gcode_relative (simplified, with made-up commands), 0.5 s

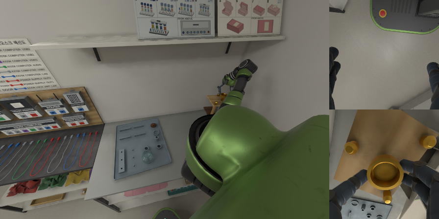R 246 -899 1151, -2 0 -100, -99 15 2, 44, tips 0 -31 145, 12 31 147, -12 30 147. L 73 219 743, 13 0 -99, -99 0 -13, 126, tips 0 75 145, 12 -74 147, -12 -74 147. Base. Head -47 41. Camera 88 -65 1617, 52 -55 -65, -73 -68 0

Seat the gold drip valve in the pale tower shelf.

T1 G91 G1 X0.1 Y-0.2 Z-12.7 A0.0 B0.0 C0.0 S29.3
